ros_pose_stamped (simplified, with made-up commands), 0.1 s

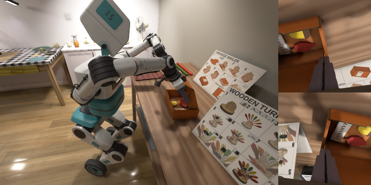R 569 -62 142, 51 18 -84, -36 93 -2, 2. L 506 138 140, 52 15 -84, -25 97 2, 2. Base. Camera 475 -700 585, -22 80 -56, 96 27 0
right_pose: {position: {x: 0.5687, y: -0.0623, z: 0.1416}, orientation: {x: -0.178, y: 0.942, z: 0.041, w: 0.281}}
right_gripper: {position: 0.0018}
left_pose: {position: {x: 0.5062, y: 0.1384, z: 0.1397}, orientation: {x: -0.118, y: 0.952, z: 0.047, w: 0.278}}
left_gripper: {position: 0.0018}
base: {forward: 0.0000, left: 0.0000, turn_left: 0.000}

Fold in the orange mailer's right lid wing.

right_pose: {position: {x: 0.5618, y: -0.0603, z: 0.1330}, orientation: {x: -0.130, y: 0.937, z: 0.048, w: 0.322}}
right_gripper: {position: 0.0000}
left_pose: {position: {x: 0.5020, y: 0.1317, z: 0.1331}, orientation: {x: -0.163, y: 0.931, z: 0.048, w: 0.322}}
left_gripper: {position: 0.0000}
base: {forward: -0.0001, left: 0.0000, turn_left: 0.000}
